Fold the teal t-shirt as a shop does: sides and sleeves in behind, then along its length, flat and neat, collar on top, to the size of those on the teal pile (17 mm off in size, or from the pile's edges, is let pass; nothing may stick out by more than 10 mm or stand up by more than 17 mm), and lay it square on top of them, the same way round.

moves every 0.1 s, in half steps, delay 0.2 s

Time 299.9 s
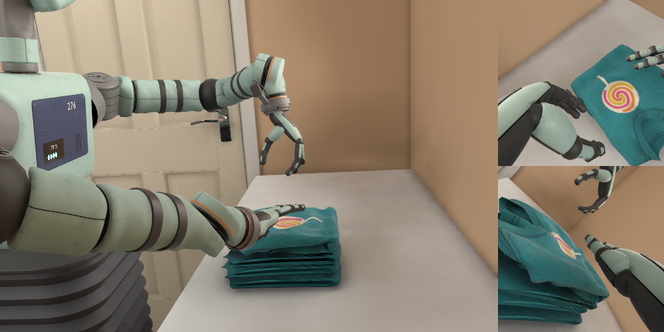C513 R506578417530588537556453568025t547587562i523621581m504629586e440521331 L511552463453587484412455517046t513490605i518432605m503431605e473515539

hold
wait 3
R498498501
R499498504
hold
hold
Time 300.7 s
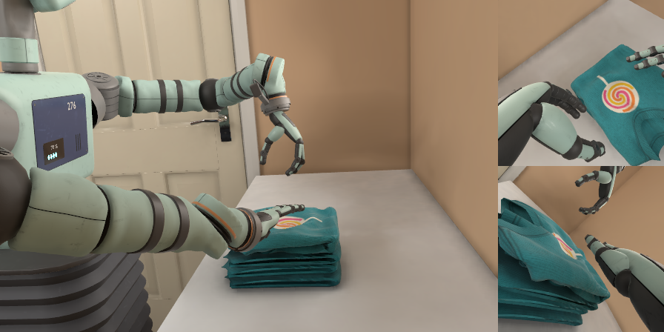C513 R506578417529588537555453569025t547587562i523621581m504629586e440521332 L511552463453587484412455517046t513490605i518432605m503431605e473515539

hold
Lt504498500i500497500
Lt524487499i501484498m500491501
Lt542466489i503466491m500471500
Lt542449474i504460484m500454490
Lt519440462i504465479m501453481
Lt494450466i502481485m501468481
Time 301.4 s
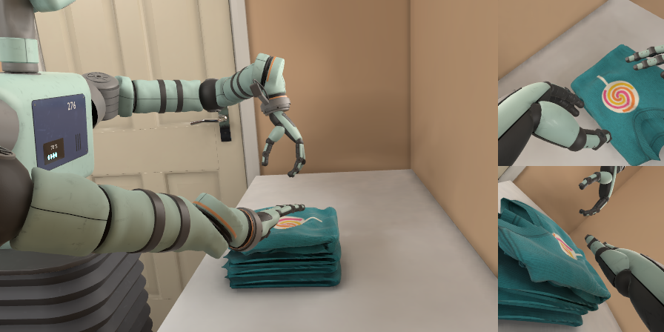C513 R506578417529588537555453569025t547587562i523621581m504629586e440521332 L511552464453587484412455517049t545472602i519408602m503413607e473515539

Lt487470478i501491491m500487490
Lt490487491i501495495m500494494
Lt494496498i500497497
Lt496498500
L496500499499502496500
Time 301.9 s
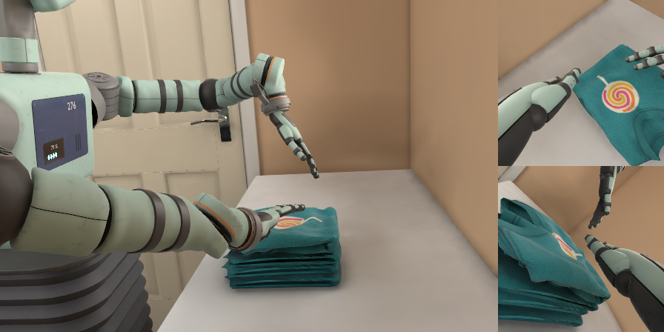C513 R506578417529588537555453569025t547587562i523621581m504629586e440521332 L511552463453587484412455517025t550414562i523380582m504372587e473515539

R499498502500502500500 L494506498501504490500
R501498504 L492510498503504484500
R502496507 L491514495504506478500
R502496507498502501500 L491520495506508475500t501500500
R502498507498504501500 L492522493506508475500
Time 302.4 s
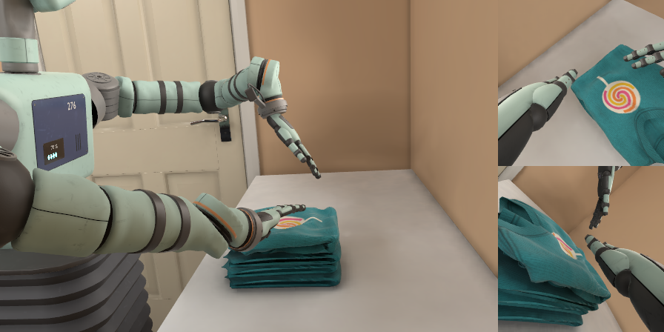C513 R507579417530588537556453568025t547587562i523621581m504629586e441521332 L510554463460591486409463519025t547413563i522379581m504371586e472517540

R502498509 L492522493506508475500
R502496509500502500500 L490524493506510475500t498499500
R504496507500502500500 L490524493506510473500t497499500
R504498507500504500500 L492526491506508473500
R502498507 L492526491506508475500t499500500
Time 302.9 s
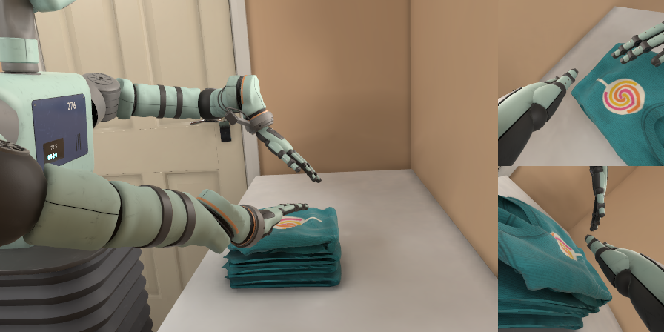C513 R508579419530589535558454567025t547587562i523621581m504629586e443520334 L509561461483598494405485526025t547413563i522379581m504371586e471524541

R502498509498502499500 L492526491504508474500t501500500
R503498509498504501500 L492528491500506473500
R503500509 L494528494494506473500
R503502509500504500500 L494530494491506474500
R503502511498504499500 L494532492491504474500
